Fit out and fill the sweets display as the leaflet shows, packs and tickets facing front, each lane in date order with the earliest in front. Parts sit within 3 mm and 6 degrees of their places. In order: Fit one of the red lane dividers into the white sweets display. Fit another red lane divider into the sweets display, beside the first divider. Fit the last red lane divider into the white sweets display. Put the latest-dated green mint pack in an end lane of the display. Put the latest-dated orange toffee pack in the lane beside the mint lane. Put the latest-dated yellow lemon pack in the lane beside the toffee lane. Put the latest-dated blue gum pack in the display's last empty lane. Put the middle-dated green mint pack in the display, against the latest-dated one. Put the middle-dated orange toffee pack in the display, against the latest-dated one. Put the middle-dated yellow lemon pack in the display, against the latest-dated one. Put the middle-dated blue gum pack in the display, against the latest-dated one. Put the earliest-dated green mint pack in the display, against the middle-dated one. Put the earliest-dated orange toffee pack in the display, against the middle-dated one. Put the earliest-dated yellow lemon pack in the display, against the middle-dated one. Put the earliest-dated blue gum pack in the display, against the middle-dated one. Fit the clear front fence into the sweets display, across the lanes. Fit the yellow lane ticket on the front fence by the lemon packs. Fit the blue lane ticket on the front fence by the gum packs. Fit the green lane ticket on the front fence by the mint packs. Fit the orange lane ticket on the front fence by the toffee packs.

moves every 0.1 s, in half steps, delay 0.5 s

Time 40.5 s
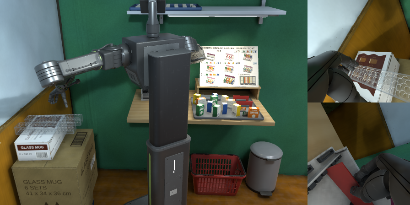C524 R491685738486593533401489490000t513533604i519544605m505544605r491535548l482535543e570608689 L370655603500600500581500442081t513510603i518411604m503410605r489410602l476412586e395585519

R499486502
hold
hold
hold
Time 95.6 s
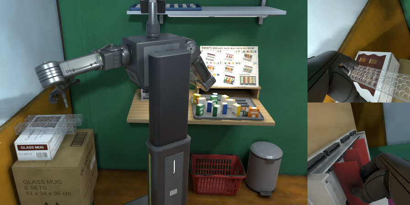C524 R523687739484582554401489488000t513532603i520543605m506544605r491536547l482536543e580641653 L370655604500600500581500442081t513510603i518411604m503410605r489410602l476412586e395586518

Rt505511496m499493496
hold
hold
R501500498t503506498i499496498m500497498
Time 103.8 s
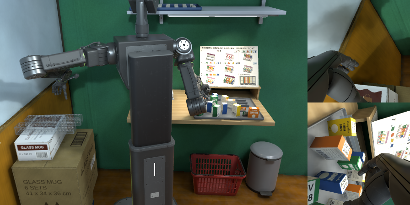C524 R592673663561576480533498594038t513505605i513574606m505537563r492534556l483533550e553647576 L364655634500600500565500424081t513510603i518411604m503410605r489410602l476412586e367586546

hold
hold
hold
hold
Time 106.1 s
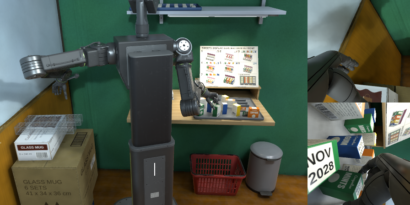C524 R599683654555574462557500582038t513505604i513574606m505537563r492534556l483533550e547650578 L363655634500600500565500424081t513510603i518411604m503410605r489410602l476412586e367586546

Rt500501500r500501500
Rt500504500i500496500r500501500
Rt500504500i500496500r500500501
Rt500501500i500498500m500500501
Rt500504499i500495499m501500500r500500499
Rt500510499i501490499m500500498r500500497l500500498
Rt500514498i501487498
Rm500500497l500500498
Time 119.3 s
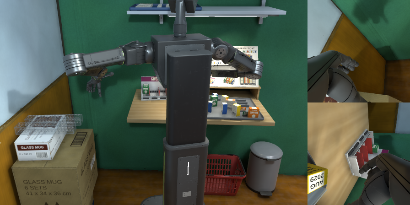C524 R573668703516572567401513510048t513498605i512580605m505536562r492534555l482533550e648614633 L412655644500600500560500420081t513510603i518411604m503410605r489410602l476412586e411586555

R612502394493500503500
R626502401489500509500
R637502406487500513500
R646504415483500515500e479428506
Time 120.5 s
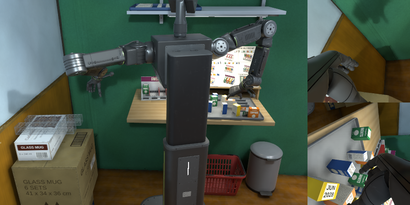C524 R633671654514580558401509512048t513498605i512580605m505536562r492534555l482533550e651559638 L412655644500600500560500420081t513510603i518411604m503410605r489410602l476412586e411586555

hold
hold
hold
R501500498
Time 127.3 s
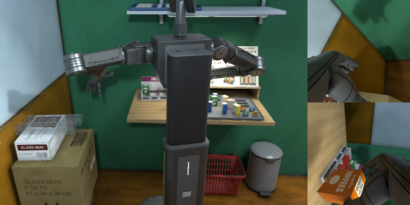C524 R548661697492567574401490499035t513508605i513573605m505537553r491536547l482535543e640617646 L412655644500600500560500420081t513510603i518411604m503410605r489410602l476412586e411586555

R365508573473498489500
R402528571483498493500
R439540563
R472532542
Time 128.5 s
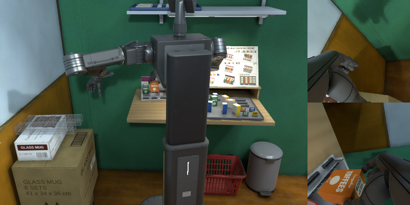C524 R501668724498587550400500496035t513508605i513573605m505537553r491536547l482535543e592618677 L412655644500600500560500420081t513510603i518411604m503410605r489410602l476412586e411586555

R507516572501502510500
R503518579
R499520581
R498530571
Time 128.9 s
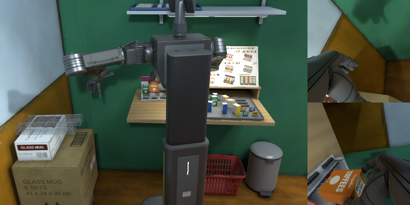C524 R500668726497587550400499496035t513507605i513573605m505537553r491536547l482535543e592619676 L412656644500600500560500420081t513510603i518411604m503410605r489410602l476412586e411586555

R499544552
R499548533
R499542516501500498500
R499528504
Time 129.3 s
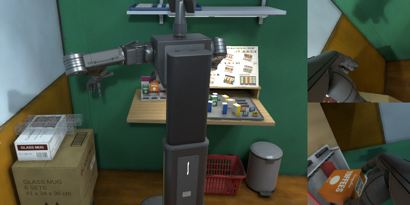C524 R501671737493587550400493497035t513507605i513573605m505537553r491536547l482535543e586617678 L412655644500600500560500420081t513510603i518411604m503410605r489410602l476412586e411586555

R500514500
R501504498501500498500
hold
hold
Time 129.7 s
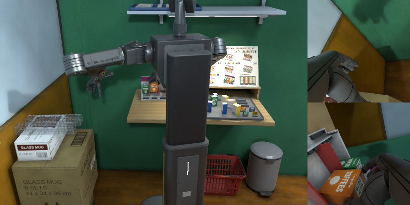C524 R501678746493586550400493497035t513507605i513573605m505537553r491536547l482535543e576619677 L412656644500600500560500420081t513510603i518411604m503410605r489410602l476412586e411586555

Rt501512499i500488500
Rt501505500i500495500
Rt500499500i500501500
hold
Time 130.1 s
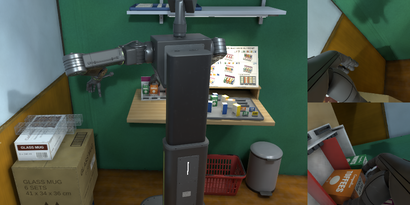C524 R500681747493586550400494497035t513507605i513573605m505537553r491536547l482535543e574619676 L412655644500600500560500420081t513510603i518411604m503410605r489410602l476412586e411586555

R503500499t500498500i500501500
Rt500498500i500502500
Rt500498500
hold
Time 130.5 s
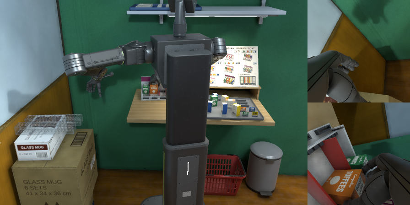C524 R500681747494586550400495497036t513507605i512574605m505537553r491536547l482535543e574619676 L412656644500600500560500420081t513510603i518411604m503410605r489410602l476412586e411586555

hold
hold
R502496497
R502488497
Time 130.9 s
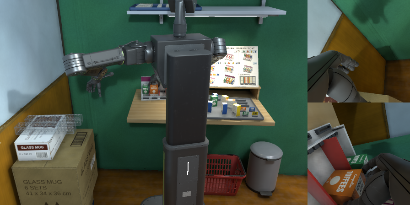C524 R500681747494586550400495497039t512505605i512575605m505537553r491536547l482535543e574619676 L412656644500600500560500420081t513510603i518411604m503410605r489410602l476412586e411586555

R503474495
R512460489500502500500t500499500
R528450476500506500500m500499504r500500503l500500502
R558458457498512499500t500499500m500499506r500499503l500498504
R593474437499520497500t500499500m500499507r500498506l500499503
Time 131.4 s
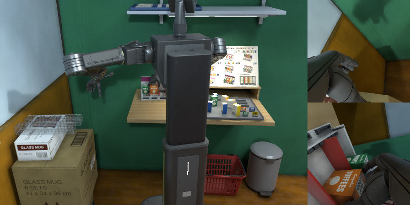C524 R500681747494586550400495497041t513504605i512576605m505537553r491536547l482535543e574619676 L412656644500600500560500420081t513510603i518411604m503410605r489410602l476412586e411586555

R619488423499526497500m500500505r500499503l501498504
R632494417498530499500m500500504r500500503l501499503
R637496418498532499500r500500502
R637498418499532497500
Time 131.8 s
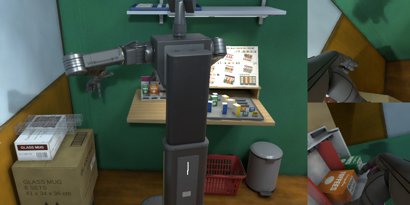C524 R504674744496586550400495500041t513503605i512577605m505536556r491536549l482535545e584617678 L412656644500600500560500420081t513510603i518411604m503410605r489410602l476412586e411586555

R637500418499532497500r500500501l500500501
R638500419499530497500r500500501l500500501
R639500417499530497500
R639500417498530496500
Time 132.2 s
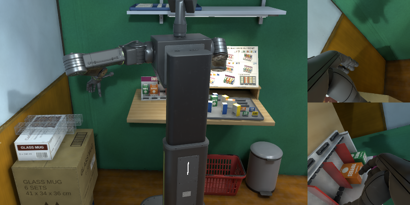C524 R524673731504587550401496515042t513502605i512577605m505536562r491535553l482533549e608620672 L412655644500600500560500420081t513510603i518411604m503410605r489410602l476412586e411586555

R637500418498532496500r500499501
R635500420498532496500e593446422
R617512429498528496500
R593530444499522497500
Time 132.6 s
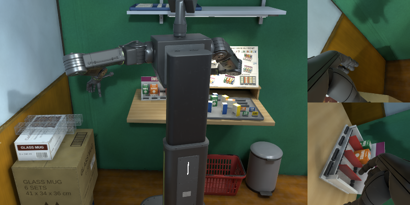C524 R546673718514587548405497532042t513502605i512577605m505536562r491534555l482533550e628620659 L412656644500600500560500420081t513510603i518411604m503410605r489410602l476412586e411586555

R560534463
hold
R516510491498502499500
hold
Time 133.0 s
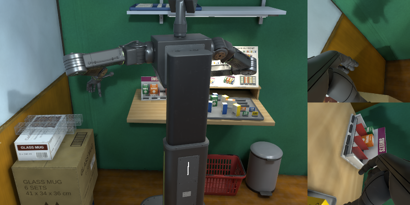C524 R567673705523587544412499548042t513502605i512577605m505536562r491534556l482533550e643613645 L412655644500600500560500420081t513510603i518411604m503410605r489410602l476412586e411586555

hold
hold
hold
hold
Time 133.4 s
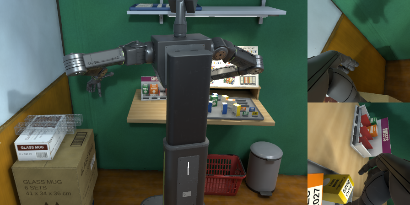C524 R575677701526587543415499552042t513502605i512577605m505536562r491533556l482533550e647611641 L412655644500600500560500420081t513510603i518411604m503410605r489410602l476412586e411586555

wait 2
R504520498t500502500i500497500
R504536498t500503500i500495500
R504536498501500498500t500501500i500498500
Rt500502500i500497500
Rt500501500i500501500
hold
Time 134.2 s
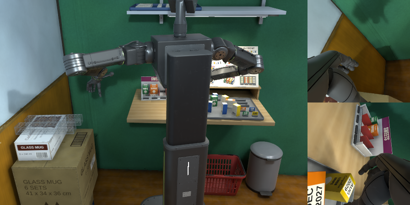C524 R575678700526587542415500553042t513502605i512577605m505536562r491533556l482533550e647611641 L412655644500600500560500420081t513510603i518411604m503410605r489410602l476412586e411586555

hold
Rt500501500i500497500
Rt500507500i500495500
Rt500510500i500495500
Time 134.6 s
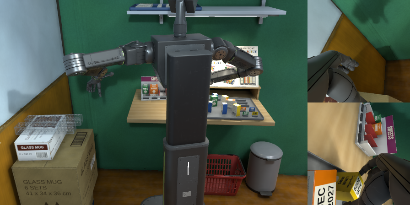C524 R575683700527587543415500553038t513505605i512573605m505536562r491533556l482533550e646614640 L412655644500600500560500420081t513510603i518411604m503410605r489410602l476412586e411586555

Ri500495500
Rt500503500i500495500
Rt500498500i500498500
Rt500503500i500495500r500500499
Rt501510498i501491499m500500498r500500498l501500498
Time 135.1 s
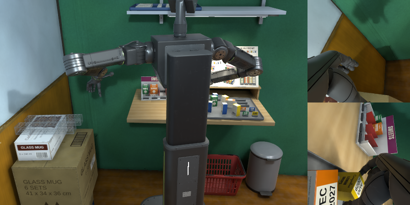C524 R575683700527586543415500553032t513508605i512570605m505536562r491533556l482533550e646614640 L412655644500600500560500420081t513510603i518411604m503410605r489410602l476412586e411586555

Rt501513498i502487498m500500497r500500497
hold
Rt500514498i501485498m500500497r500500498l501500498
Rm500500497r500500498
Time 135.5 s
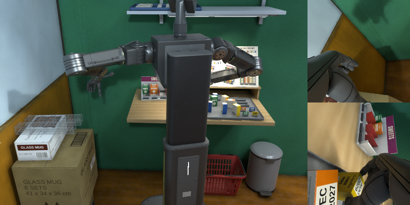C524 R575683700527586543415500553027t513512605i512567605m505536562r491533556l482533550e646614640 L412655644500600500560500420081t513510603i518411604m503410605r489410602l476412586e411586555

Rr500500498l500500498
Rm500500497r500500498l500500498
hold
Rt501513498i502488498m500500497r500500498l500501498
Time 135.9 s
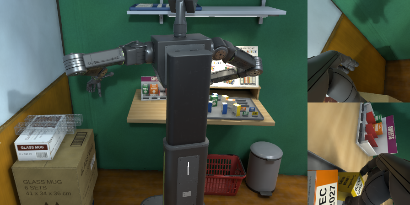C524 R575683700527586543415500553025t513514605i513565605m505536559r492533553l483533548e646614640 L412655644500600500560500420081t513510603i518411604m503410605r489410602l476412586e411586555

R501496498t501512498r500501498
R498480499t501511498i501489498m500501498
R494460501t501512498i501488498r500501498l500501499
R477436506500496500500t501514498i501487498
R453422512500490500500i501486498r500501499l500501499
R418426522500476500500t501515498
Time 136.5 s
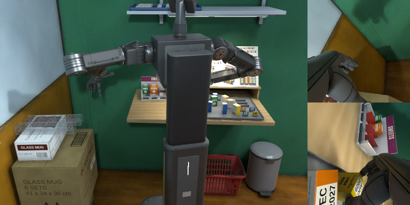C524 R575683700527586543415500553025t513514605i512565605m505536555r492533550l482533545e646614640 L412655644500600500560500420081t513510603i518411604m503410605r489410602l476412586e411586555

R387440533500464500500r500501499
R364458542500456500500t501514498
R353468544501454503500t501512498i502488498r500501499
R350474544501454503500t501511498i502489498e401520590
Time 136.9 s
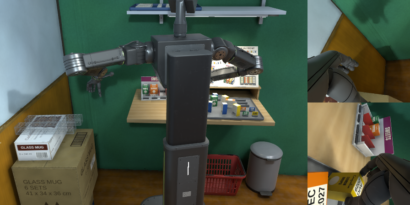C524 R574678701526586543415500552025t513513605i513565605m505537553r492534548l482534543e646612641 L412655644500600500560500420081t513510603i518411604m503410605r489410602l476412586e411586555

R349478543501452503500t500510498i501490498
R351484547502450501500i501489498
R359492553502452501500t500514498i501487498
R388508560502464501500i502486498
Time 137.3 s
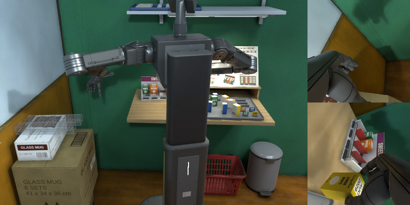C524 R555667707518587547406501535025t513514605i512565605m505537553r492535547l482535543e635616654 L412655644500600500560500420081t513510603i518411604m503410605r489410602l476412586e411586555

R425524563t501515498
R460524545
R485516526
hold
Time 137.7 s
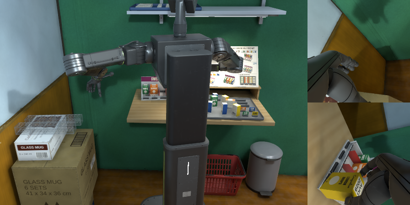C524 R533664714506587549401500512026t513513604i512565605m505537553r492536547l482535543e622617665 L412655644500600500560500420081t513510603i518411604m503410605r489410602l476412586e411586555

hold
hold
hold
hold
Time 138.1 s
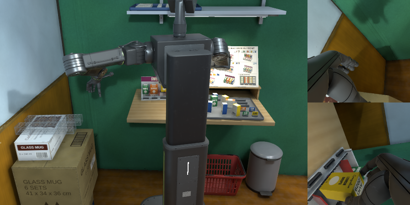C524 R517667725498587550400500496025t513514605i513565605m505537553r492536547l482535543e607617674 L412656644500600500560500420081t513510603i518411604m503410605r489410602l476412586e411586555

R508502520499500512500
R513506542499502523500
R514510565502502523500
R509514576
R502518580
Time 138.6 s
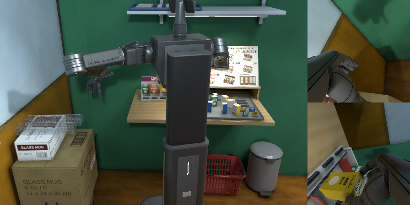C524 R517668725498586550400500496025t513514605i513565605m505537553r492536547l482535543e606617674 L412656644500600500560500420081t513510603i518411604m503410605r489410602l476412586e411586555

R498522578
R498536564
R501546546
R499546526501500498500
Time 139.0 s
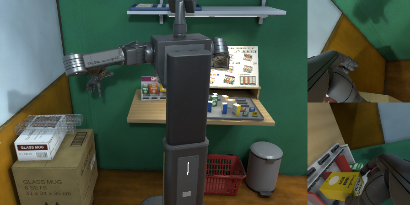C524 R518669732490586550401490496025t513514605i513565605m505537553r492536547l482535543e605616675 L412655644500600500560500420081t513510603i518411604m503410605r489410602l476412586e411586555

R499538512
R501524503499500497500t502514498
R500512500
hold
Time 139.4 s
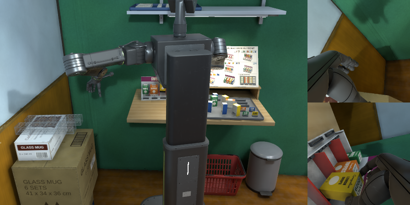C524 R517674745489586550401489497025t513514605i513565605m505537553r492536547l482535543e596618676 L412656644500600500560500420081t513510603i518411604m503410605r489410602l476412586e411586555

hold
hold
Rt501511498i500489498
Rt500504500i500496500
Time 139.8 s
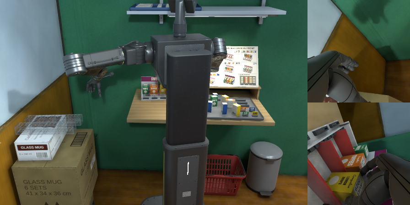C524 R517680747490586550401490496025t513514605i513565605m505537553r492536547l482535543e592620676 L412656644500600500560500420081t513510603i518411604m503410605r489410602l476412586e411586555

Rt500499500i500501500
Rt500499500i501501500
Rt500498500i500502500
Rt500497500i500502500
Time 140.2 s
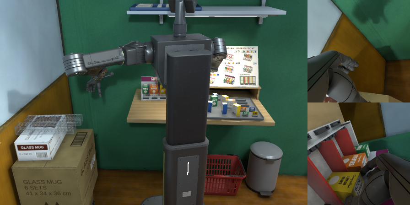C524 R517680747490586550401490497025t513514605i513565605m505537553r492536547l482535543e591620676 L412656644500600500560500420081t513510603i518411604m503410605r489410602l476412586e411586555

Rt500497500i500503500
hold
Ri500501500
hold
